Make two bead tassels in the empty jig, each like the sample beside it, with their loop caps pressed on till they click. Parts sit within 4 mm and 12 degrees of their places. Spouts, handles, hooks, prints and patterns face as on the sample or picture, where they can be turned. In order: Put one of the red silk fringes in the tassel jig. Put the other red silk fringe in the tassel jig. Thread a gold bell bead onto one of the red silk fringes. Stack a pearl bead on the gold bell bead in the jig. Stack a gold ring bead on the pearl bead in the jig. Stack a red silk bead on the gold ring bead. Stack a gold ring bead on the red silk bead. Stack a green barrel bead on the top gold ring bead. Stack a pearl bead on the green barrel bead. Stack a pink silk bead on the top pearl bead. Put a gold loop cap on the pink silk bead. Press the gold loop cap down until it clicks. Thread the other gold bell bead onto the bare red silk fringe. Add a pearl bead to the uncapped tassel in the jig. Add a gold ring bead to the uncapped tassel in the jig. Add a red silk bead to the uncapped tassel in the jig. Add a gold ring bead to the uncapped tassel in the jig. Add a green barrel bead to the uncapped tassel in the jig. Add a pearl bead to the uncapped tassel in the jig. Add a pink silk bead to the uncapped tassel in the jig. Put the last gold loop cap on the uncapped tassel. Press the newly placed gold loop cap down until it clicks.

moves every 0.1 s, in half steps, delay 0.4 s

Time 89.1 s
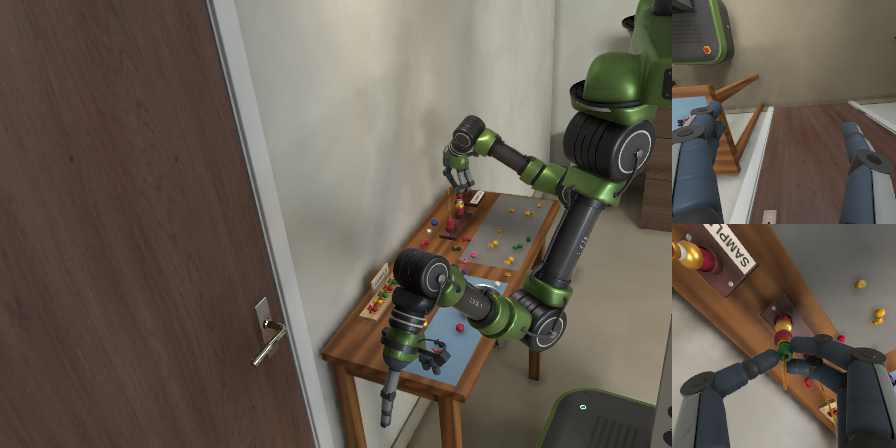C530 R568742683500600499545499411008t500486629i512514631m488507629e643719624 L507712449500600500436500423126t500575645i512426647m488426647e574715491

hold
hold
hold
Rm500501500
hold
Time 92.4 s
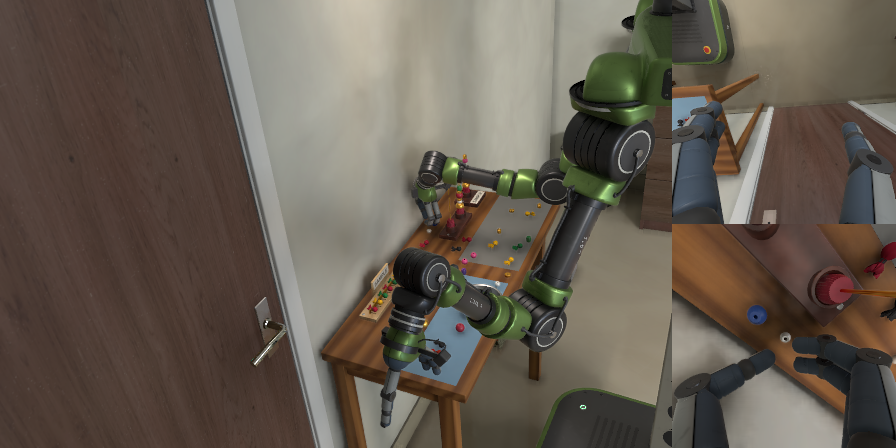C530 R541761672500600500531500405017t500483629i512516630m488516630e627711623 L507712449500600500436500423126t500575645i512426647m488426647e574715491

R503526501
R503540501
R503546501
R503540501
R503532501
R503522501
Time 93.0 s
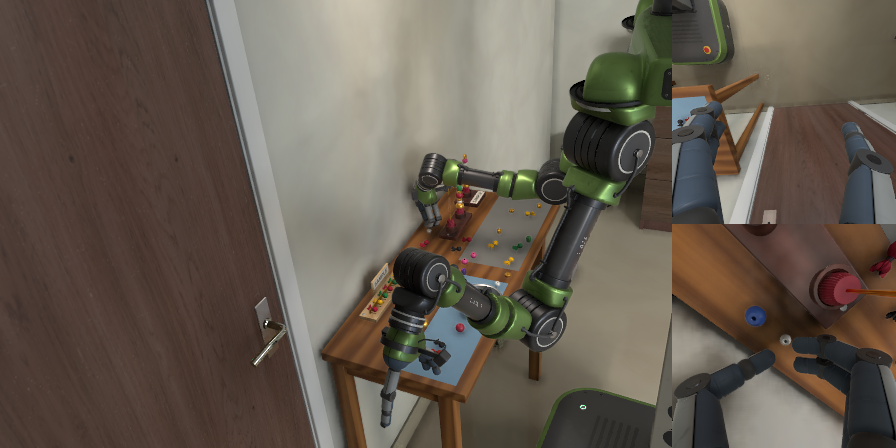C530 R541763672500600500531500405017t500483629i512516630m488516630e627712623 L507712449500600500436500423126t500575645i512426647m488426647e574715491

R503516501
R503510501
hold
hold
Rt500503501i500497501m500496501
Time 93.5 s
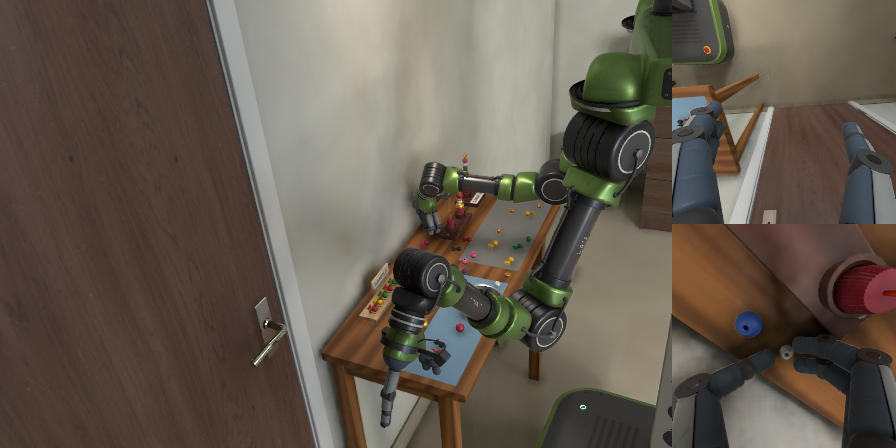C530 R541770672500600500531500405017t500483629i512516630m488516630e627712623 L507712449500600500436500423126t500575645i512426647m488426647e574715491

Rt500504501i500496501
Rt500504501i500495500m500495500
Rt500505501i500495500m500494500
R504502499t500505501i500495500m500494500
Rt500501500i500495500m500495500
Rt500501499i500499499m500499499
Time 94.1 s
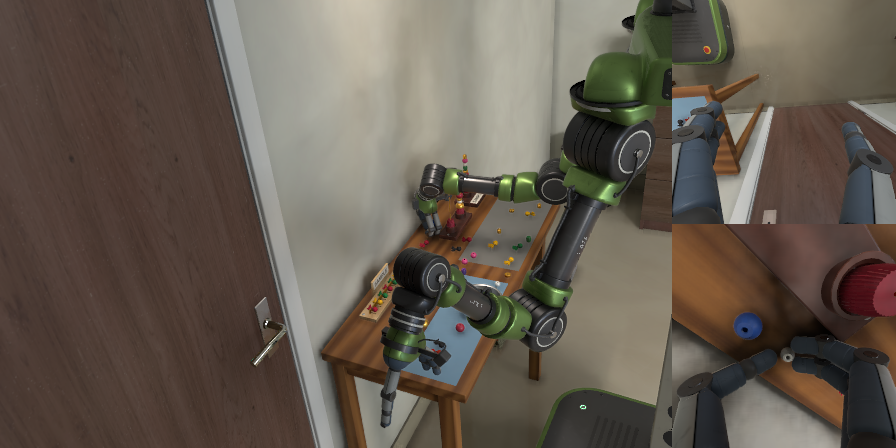C530 R541771672500600500531500405013t500484629i512515631m488515631e627711623 L507712449500600500436500423126t500575645i512426647m488426647e574715491

Rt500502498i500499498m500499498
hold
hold
hold
R504486499
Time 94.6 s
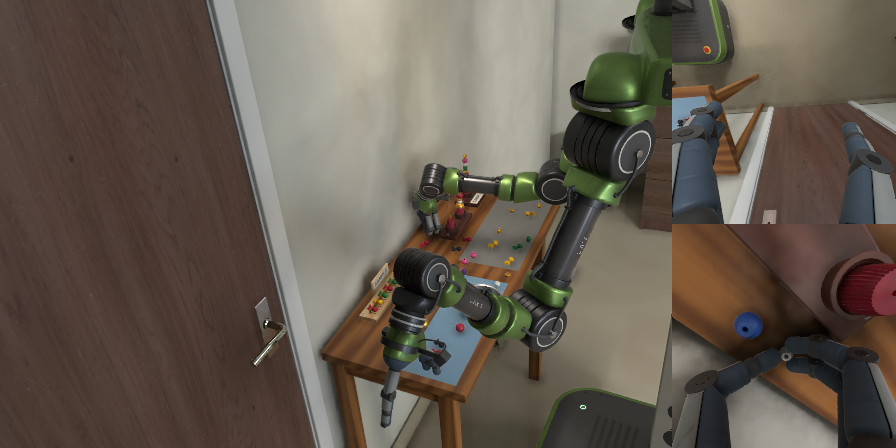C530 R541771672500600500531500405004t500488630i512510631m488509632e627712623 L507712449500600500436500423126t500575645i512426647m488426647e574715491

R504470499
R506438498500502500500
R509408497499504498500
R512380498499506498500
R516360503499508498500
R522352515499506498500
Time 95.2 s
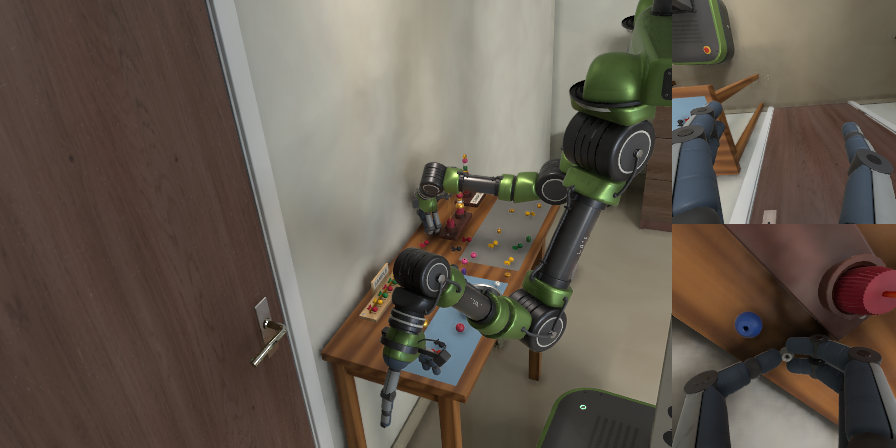C530 R541769672500600500531500405004t500489629i512510630m488509631e627712623 L507712449500600500436500423126t500575645i512426647m488426647e574715491

R532354531
R555368542499500498500
R579386549499498498500
R602408545500496500500
R616428536499494503500
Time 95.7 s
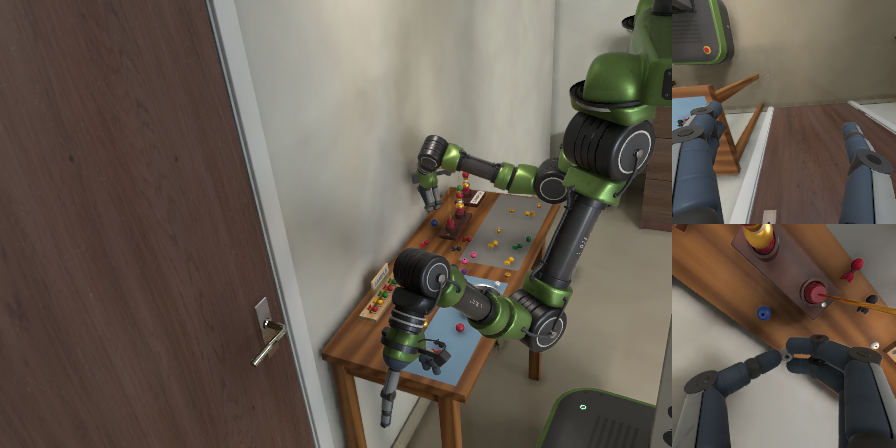C530 R543745673501600500528500404004t500489629i512510630m488509631e626711624 L507712449500600500436500423126t500575645i512426647m488426647e574715491

R610454523
R591472513
R560488507
R533496503
hold
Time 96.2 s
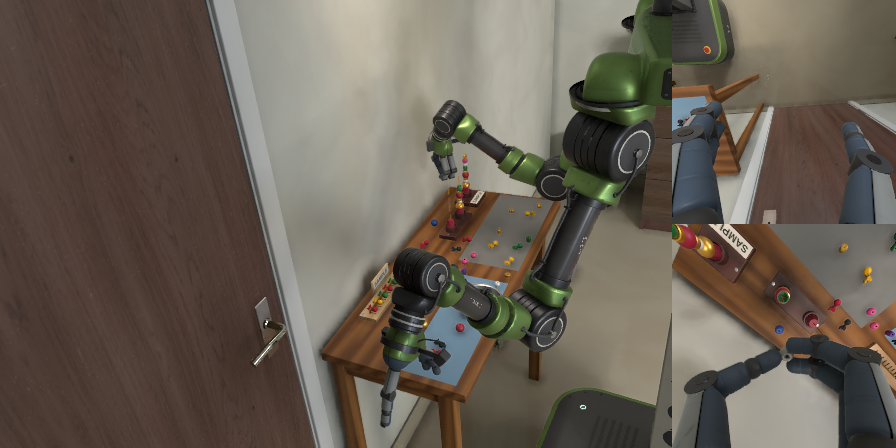C530 R559726681500600500529500404004t500489629i512510630m488509631e629712628 L507712449500600500436500423126t500575645i512426647m488426647e574715491

hold
hold
hold
R504510505
R505520509
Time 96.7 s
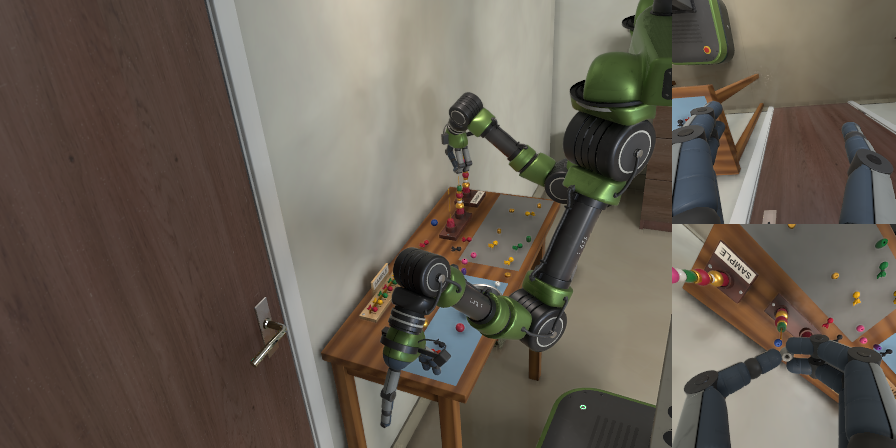C530 R568724682500600499530499405004t500489629i512510630m488509631e635715628 L507712449500600500436500423126t500575645i512426647m488426647e574715491

R504526511
R503524509
R505518507
R503516503
R503516501
R503518501
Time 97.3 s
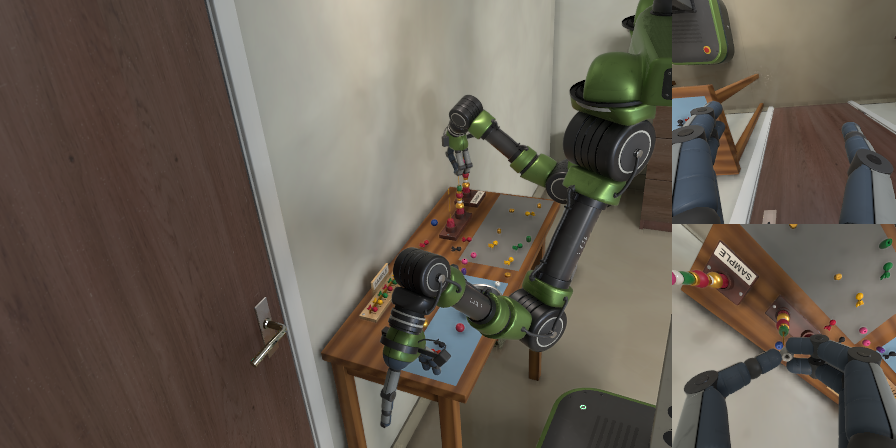C530 R569726683500600499530499405004t500489629i512510630m488509631e636715628 L507712449500600500436500423126t500575645i512426647m488426647e574715491

R503530501
R503542501
R504546501
R504542499t500501499
R504528499t500501500i500499500m500499500
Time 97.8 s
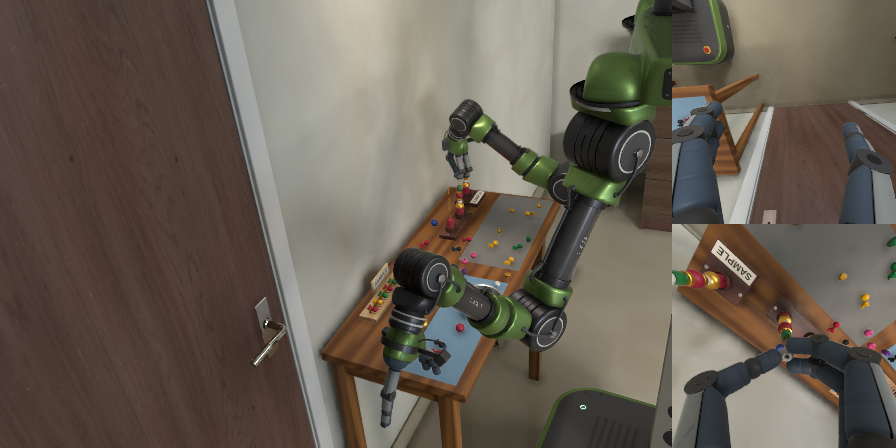C530 R569730684500600499530499405004t500489629i512510630m488509631e637716627 L507712449500600500436500423126t500575645i512426647m488426647e574715491

Rt500499500i500501500m500501500
Rt500498500i500502500m500502500
Rt500496500i500504500m500504500
Rt500495500i500505500m500505500
Rt500494500i500507500m500508500
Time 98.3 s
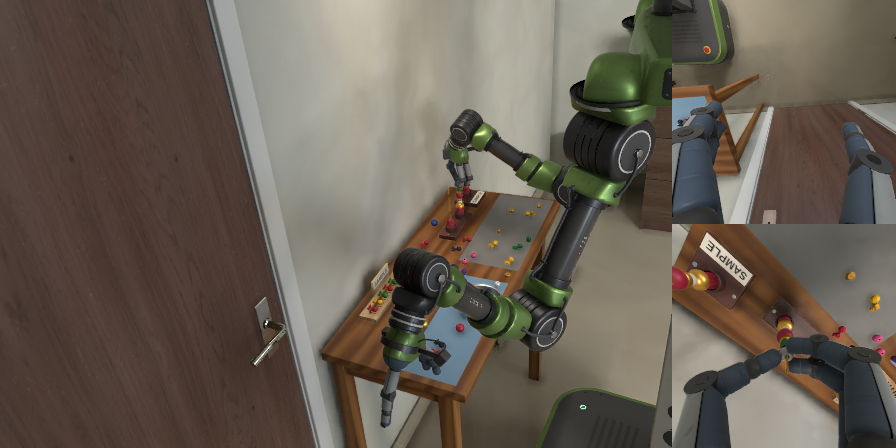C530 R569738684500600499530499405004t500489629i512511631m488509631e640717625 L507712449500600500436500423126t500575645i512426647m488426647e574715491

Rt500495500i500505500
hold
hold
hold
hold
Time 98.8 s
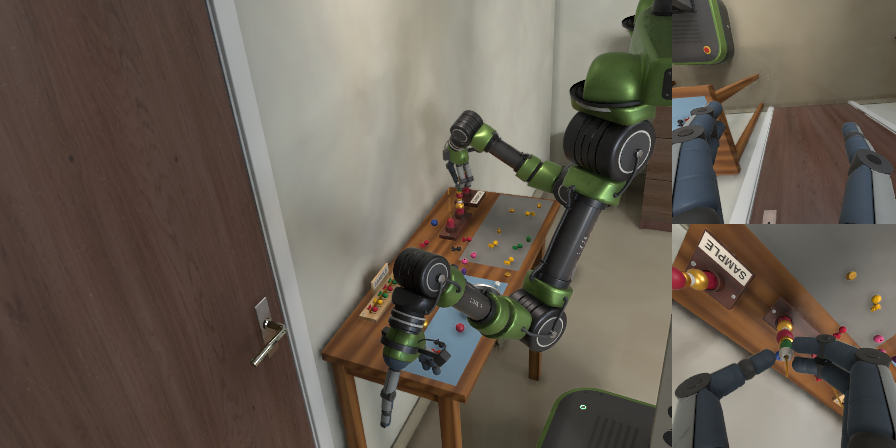C530 R569738684500600499530499405015t500483629i512516631m488515631e640718625 L507712449500600500436500423126t500575645i512426647m488426647e574715491

R503486501
R503472501
R503448501
R502432499m500499500
R501430491500498500500i500499500
R503442478500496500500
R505466447500492500500
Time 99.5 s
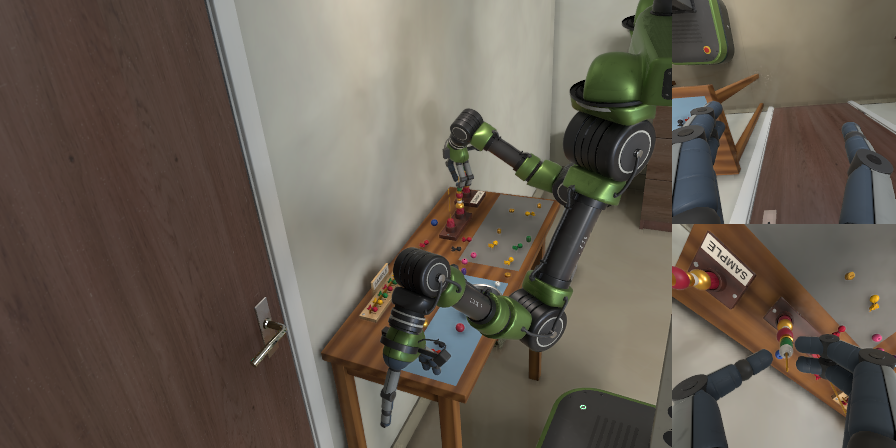C530 R569736684500600499530499405022t500480629i512519631m488519631e640717625 L507712449500600500436500423126t500575645i512426647m488426647e574715491

R505488418500488500500
R505510388500484500500
R502526368500480500500
R497542359498478501500
R492554357498476501500
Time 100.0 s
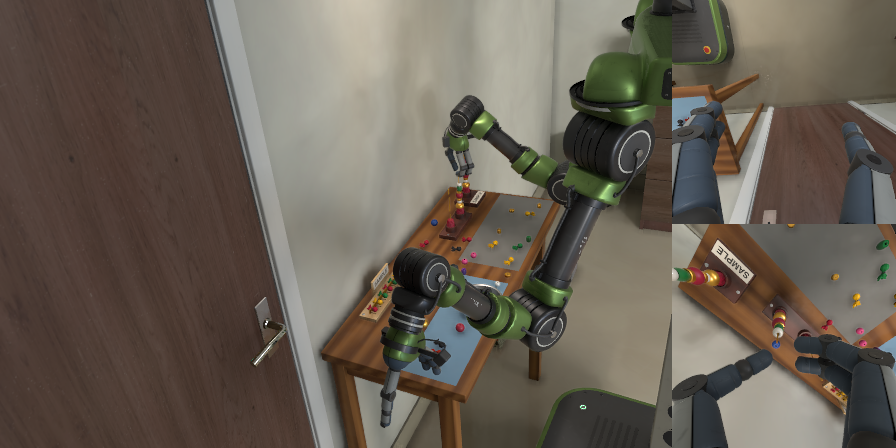C530 R569725680500600500533500405021t500480629i512518631m488518631e637716627 L507712449500600500436500423126t500575645i512426647m488426647e574715491

R488566362498476501500
R483576366500476500500
R477586374500478500500
R473592380498478501500
R471600394498480501500
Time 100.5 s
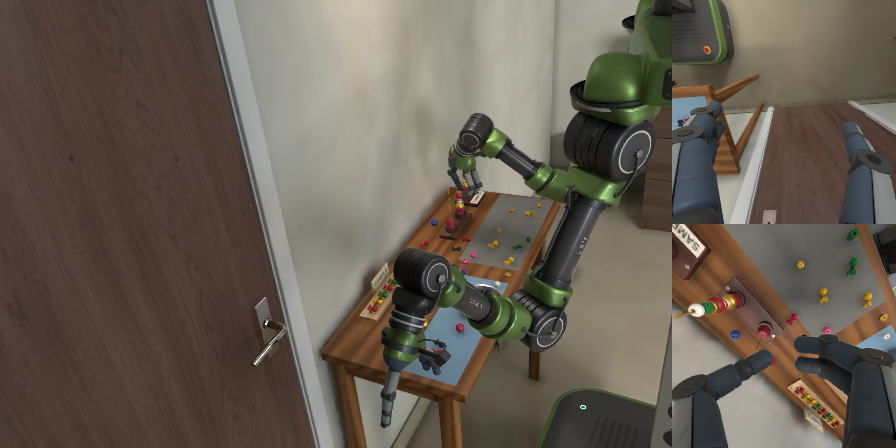C530 R568731655500600500545500411021t500480629i512518631m488518631e644721615 L507712449500600500436500423126t500575645i512426647m488426647e574715491

R473602406498480501500
R480594431
R488576453498490501500
R496550476
hold
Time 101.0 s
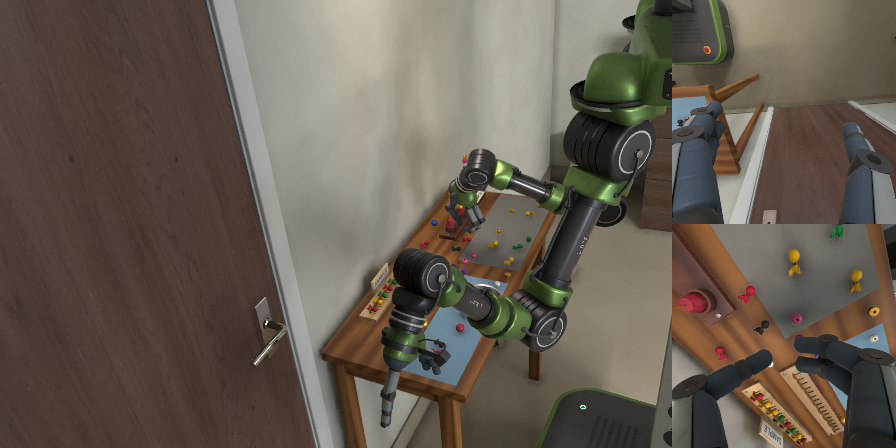C530 R563749631500600500557500418021t500480629i512518631m488518631e653724607 L507712449500600500436500423126t500575645i512426647m488426647e574715491

R501510497
hold
hold
hold
hold
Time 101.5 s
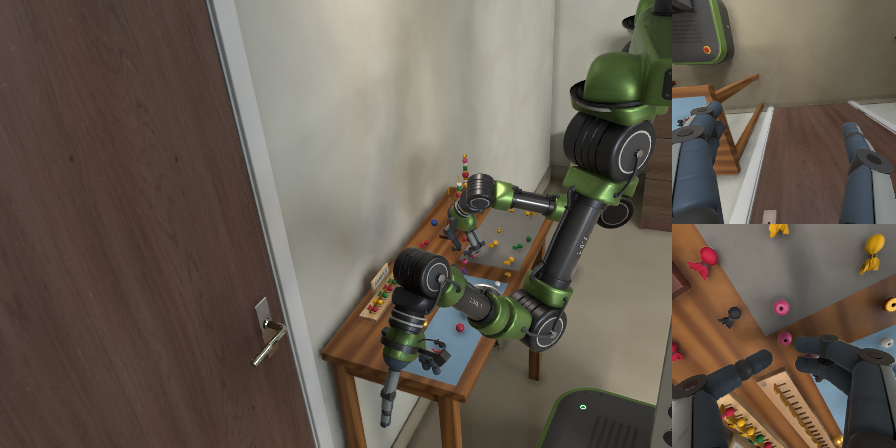C530 R561761624501600499562499421021t500480629i512518631m488518631e656724605 L507712449500600500436500423126t500575645i512426647m488426647e574715491

hold
R501498502
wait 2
R501512502
R503526501
R503540501
R502546499
R502540499
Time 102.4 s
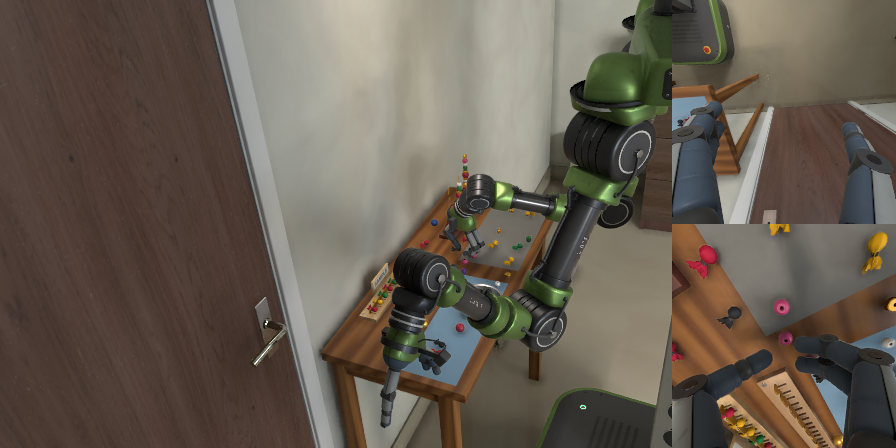C530 R561761624500600499562499421021t500480629i512518631m488518631e656724605 L507712449500600500436500423126t500575645i512426647m488426647e574715491

R502532499
R503522501
R503518501
hold
hold
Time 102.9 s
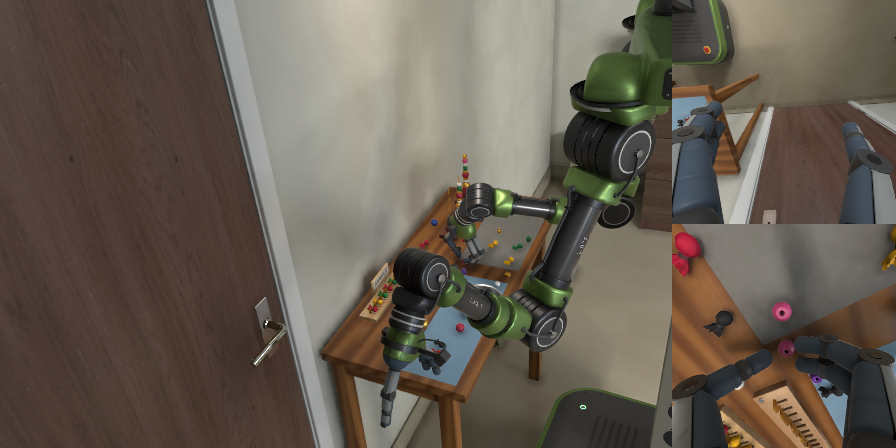C530 R561768624501600499562499421021t500480629i512518631m488518631e657724605 L507712449500600500436500423126t500575645i512426647m488426647e574715491

hold
Rt500504500i500496500m500496500
Ri500495500m500495500
Rt500504501i500495500m500495500
Rt500504501i500495500m500495500
Rt500504501i500495500m500495500
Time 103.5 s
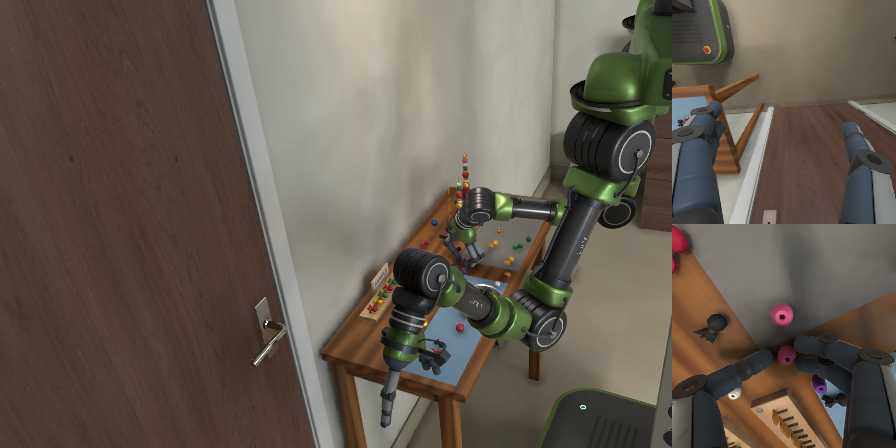C530 R561771624500600499562499421021t500480629i512518631m488518631e657724605 L507712449500600500436500423126t500575645i512426647m488426647e574715491

Rt500501500i500499500m500499500
Rt500502498i500499498m500499498
hold
Rt500503499i500497499m500497499
Rt500503499
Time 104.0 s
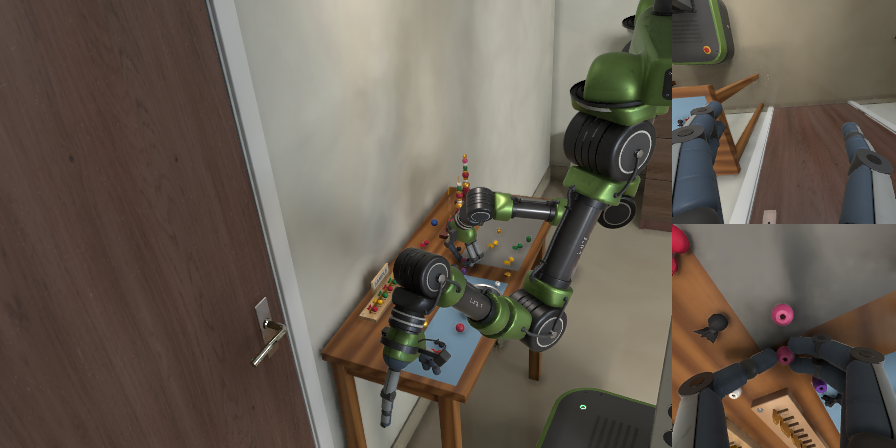C530 R561771624500600499562499421011t500485630i512513631m488513631e657724605 L507712449500600500436500423126t500575645i512426647m488426647e574715491

hold
hold
R502488499501500502500
R503474501
R505448509
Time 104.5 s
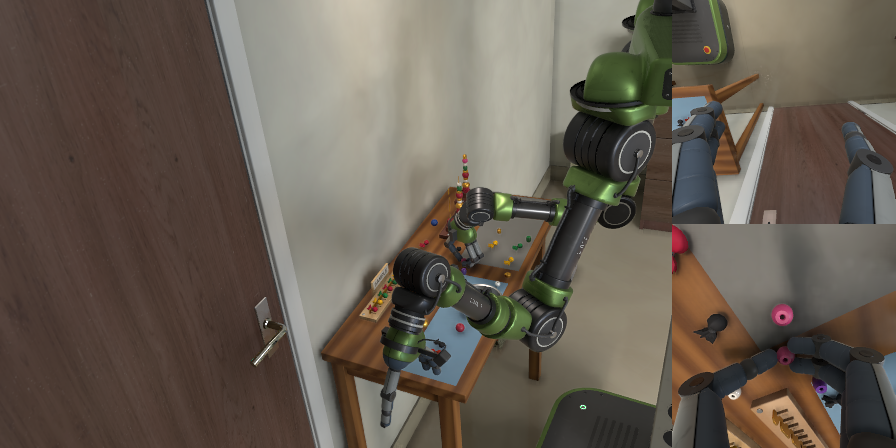C530 R561771624500600499562499421010t500485629i512512631m488512631e657724605 L507712449500600500436500423126t500575645i512426647m488426647e574715491

R507424519500502500500
R512402540500504500500
R518390557500506500500
R523386577500508500500
R525388589502510499500
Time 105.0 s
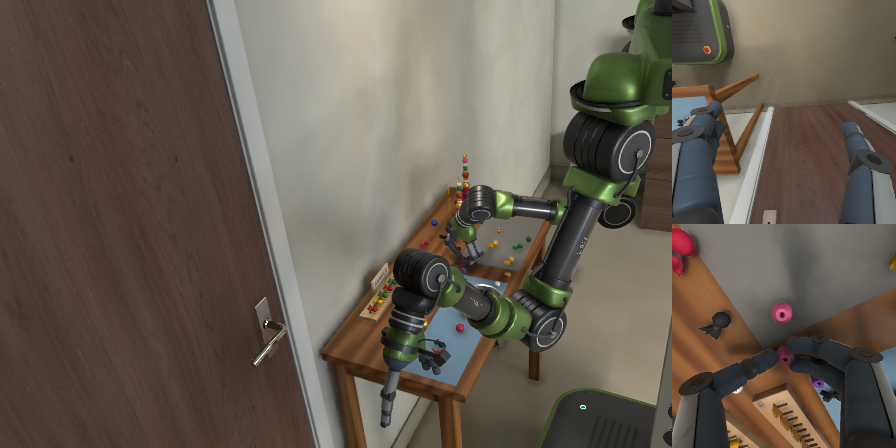C530 R561768624500600500562500422010t500485629i512512631m488512631e657724605 L507712449500600500436500423126t500575645i512426647m488426647e574715491

R525394601502512499500
R525400608502512499500
R523408615500512500500
R521416622500512500500
R519426627500512500500
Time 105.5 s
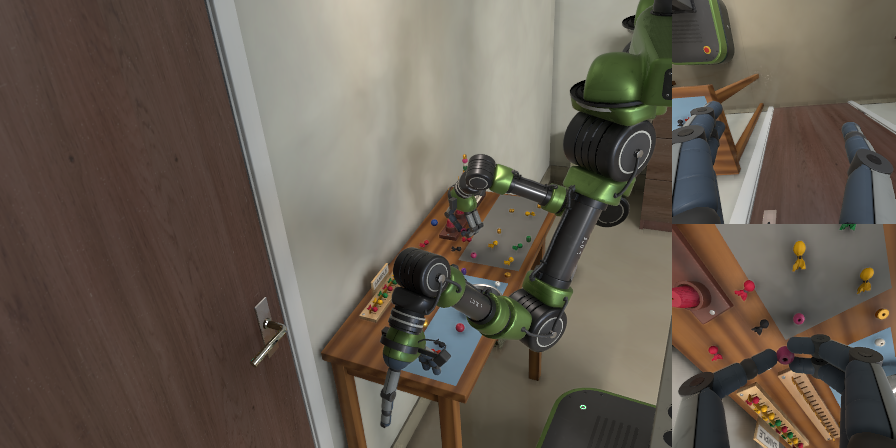C530 R563748635499600500559500419010t500485629i512512631m488512631e654724608 L507712449500600500436500423126t500575645i512426647m488426647e574715491

R517434632500512500500
R514444631500512500500
R513454627502512499500
R510470609502510499500
R508482584
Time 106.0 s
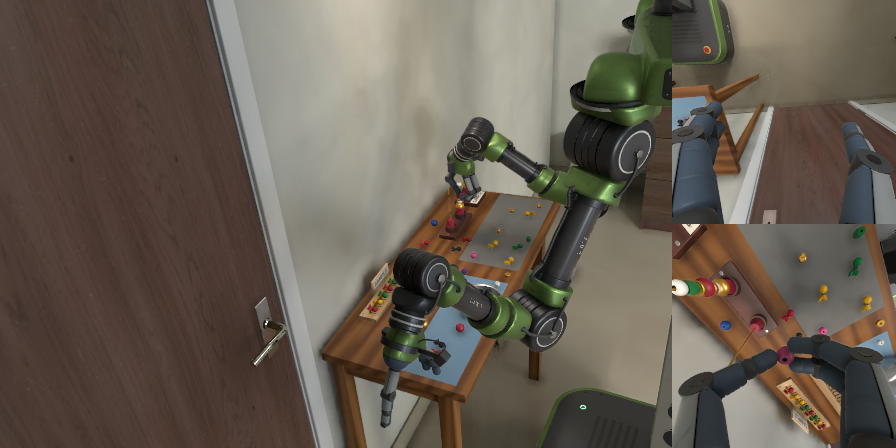C530 R567732654499600500553500415010t500485629i512512631m488512631e645721615 L507712449500600500436500423126t500575645i512426647m488426647e574715491

R508492552500504500500
hold
R504498511
hold
hold
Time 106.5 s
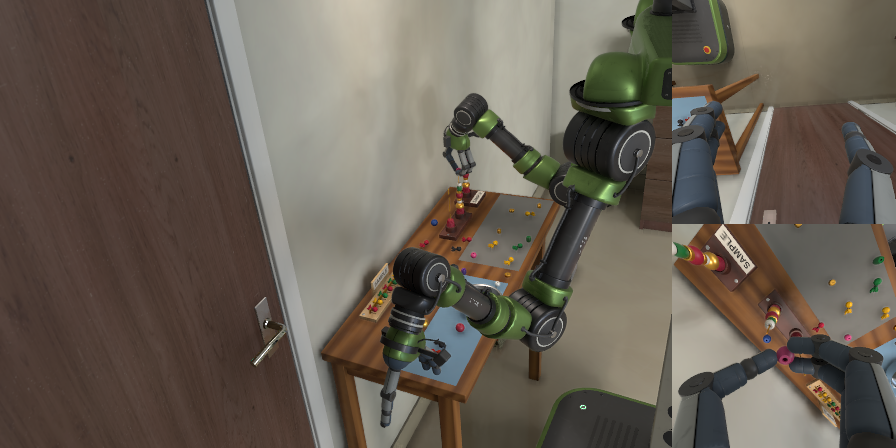C530 R568723679500600500546500411010t500485629i512512631m488512631e637716626 L507712449500600500436500423126t500575645i512426647m488426647e574715491

hold
R503510503
R502522506
R503528508
R503528508
R502522506
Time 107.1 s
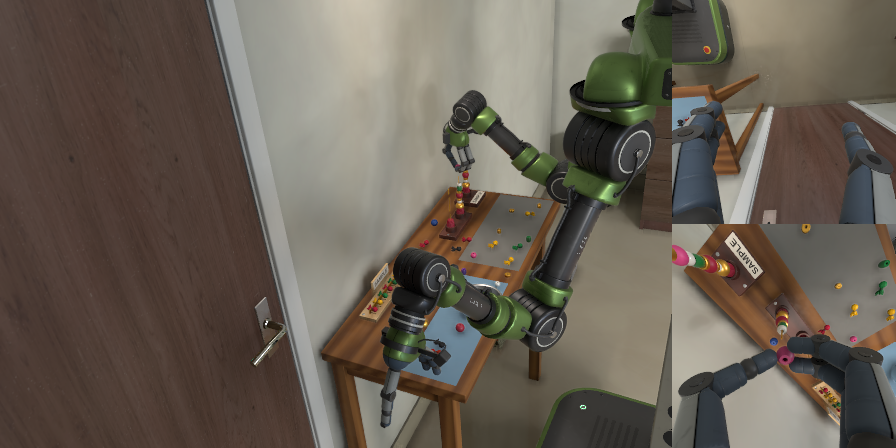C530 R568723683500600500545500411010t500485629i512512631m488512631e637715628 L507712449500600500436500423126t500575645i512426647m488426647e574715491

R503518503
R503516501
R503516501
R503522501
R503528501
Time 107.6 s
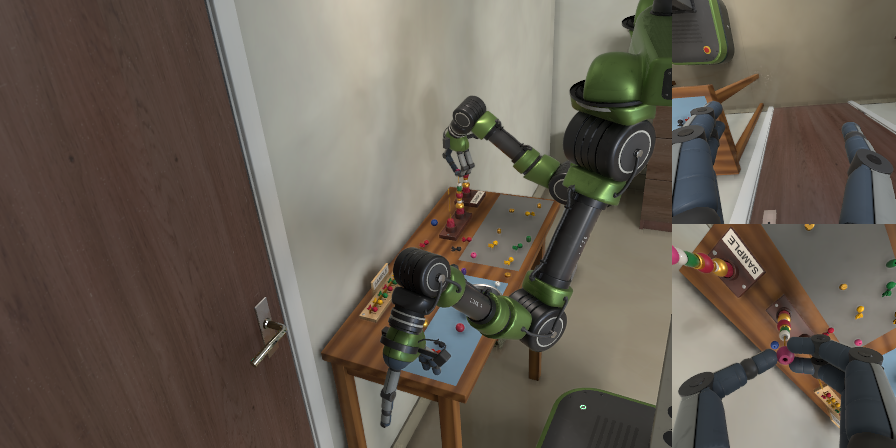C530 R568727684500600500545500411010t500485629i512512631m488512631e638716627 L507712449500600500436500423126t500575645i512426647m488426647e574715491

R504532501
R504530499t500502500i500498499m500498499
R502522499t500501500i500499500m500499500
Rt500499500i500501500m500501500
Rt500498499i500502500m500502500
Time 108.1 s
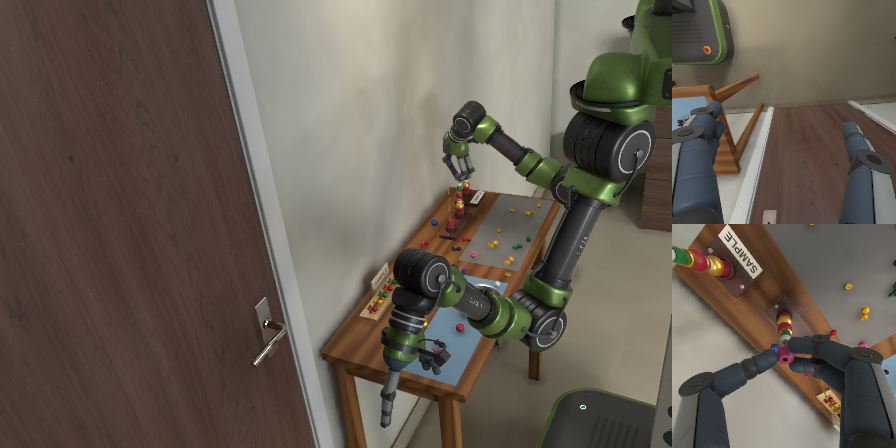C530 R568732684500600500545500411010t500485629i512512631m488512631e640717627 L507712449500600500436500423126t500575645i512426647m488426647e574715491

Rt500497500i500504500m500504500
Rt500496500i500505500m500505500
Rt500494500i500508500m500508500
Rt500496500
hold
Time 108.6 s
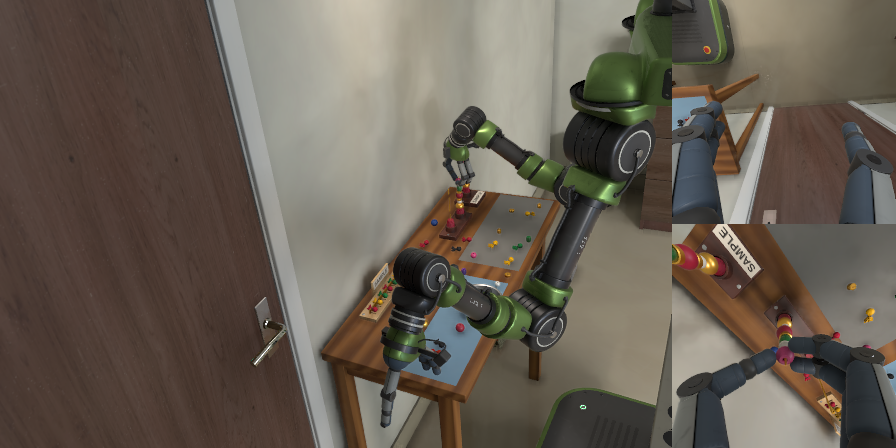C530 R568735684500600500545500411012t500484630i512513631m488513631e641718625 L507712449500600500436500423126t500575645i512426647m488426647e574715491

hold
hold
hold
R504486501
R504472501t500504500i500495500m500495500
R503450501t500505500
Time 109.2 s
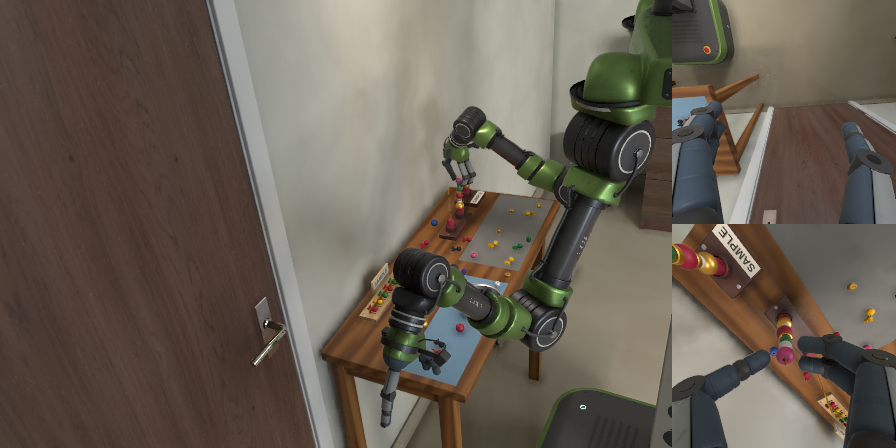C530 R568735684500600500545500411027t500478630i512522631m488522631e641718625 L507712449500600500436500423126t500575645i512426647m488426647e574715491

R504440501500502500500t500503500i500498500m500497500
R518448502500508500500t500503499i500498499m500498499
R535468503500516500500t500501500
R561498506500528500500t500502499i500498499m500498499
R583520507500538500500t500502499i500498499m500498499
R600538507500546500500
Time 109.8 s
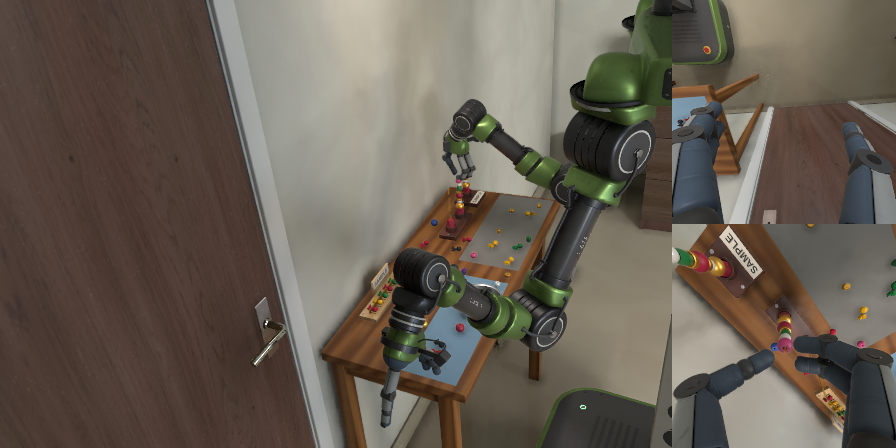C530 R569728684500600500545500411019t500482630i512518631m488518631e639717627 L507712449500600500436500423126t500575645i512426647m488426647e574715491

R611548508500550500500t500500501i500499501m500499501
R615554508500554500500t500499501i500500501m500500501
R617556508500554500500
R618556510499554498500
R618556510499554498500
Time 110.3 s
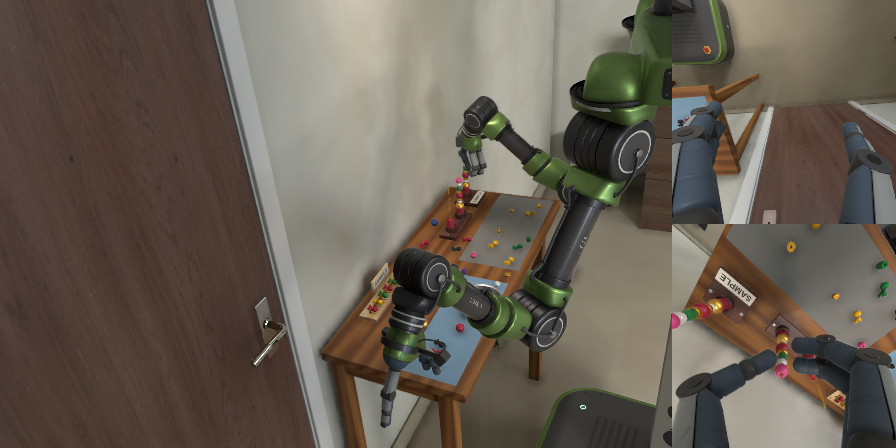C530 R579729685499600500528500404014t500484628i512516630m488516630e644719625 L507712449500600500436500423126t500575645i512426647m488426647e574715491

R615556508499554498500
R615556508502556499500
R617558508502556499500
R617560508502554499500
R615562508499554498500
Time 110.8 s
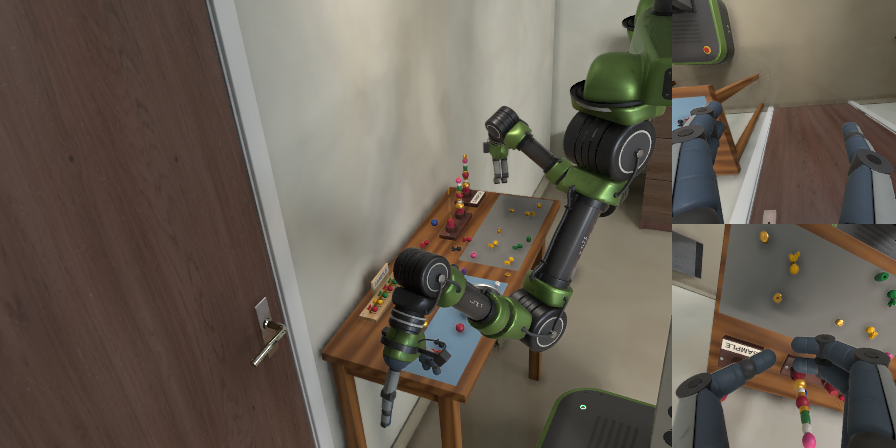C530 R603740687499600500490500401015t500484629i512516631m488515631e657723618 L507712449500600500436500423126t500575645i512426647m488426647e574715491

R606566507499550498500
R587564506499540498500
R565558503500530500500
R539540503
hold
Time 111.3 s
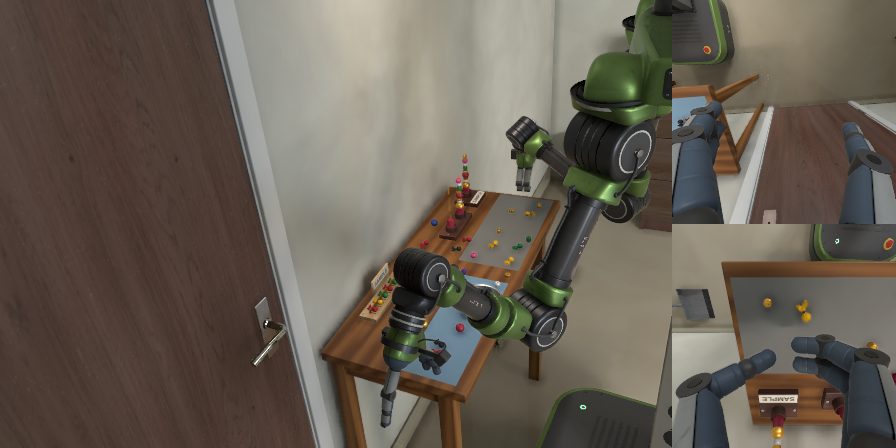C530 R625752689499600500455500411015t500484629i512516631m488515631e668725611 L507712449500600500436500423126t500575645i512426647m488426647e574715491

hold
hold
hold
R500514500
R500528500
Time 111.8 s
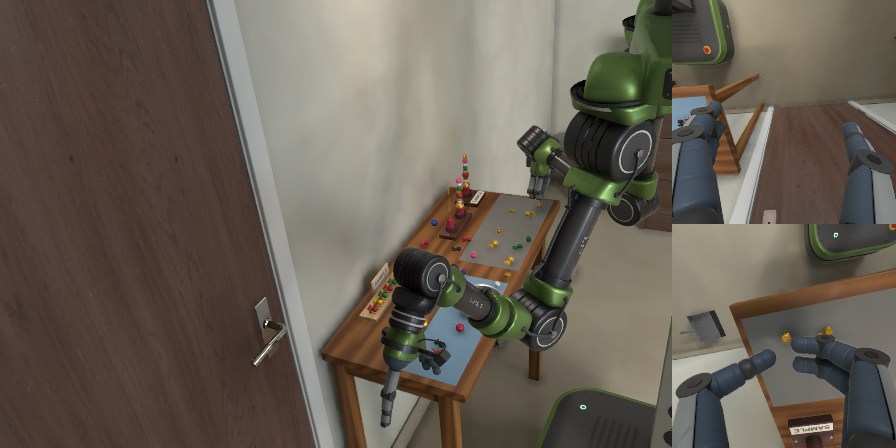C530 R635760689499600500441500419015t500484629i512516631m488515631e672726606 L507712449500600500436500423126t500575645i512426647m488426647e574715491

R499544498
R501548497
R502544499
R502534499
R502524499
R502518499
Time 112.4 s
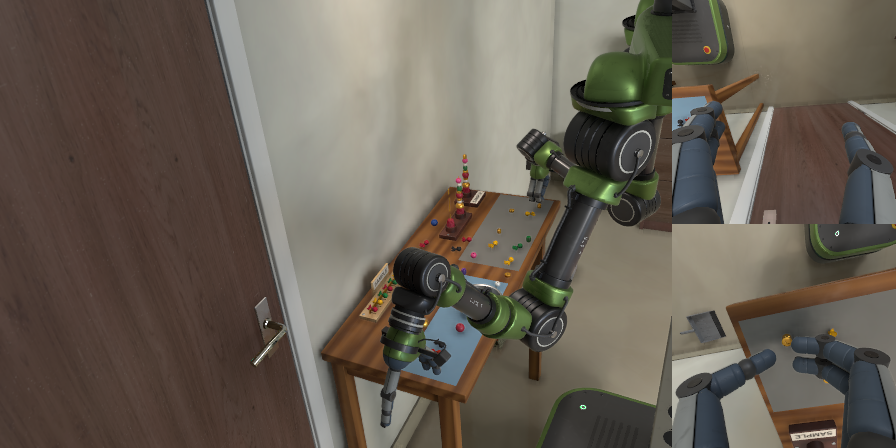C530 R635764689500600500441500419015t500484629i512516631m488515631e672726605 L507712449500600500436500423126t500575645i512426647m488426647e574715491

hold
R503506501
hold
Rt500504501i500496500m500496500
Rt500504501i500495500m500495500
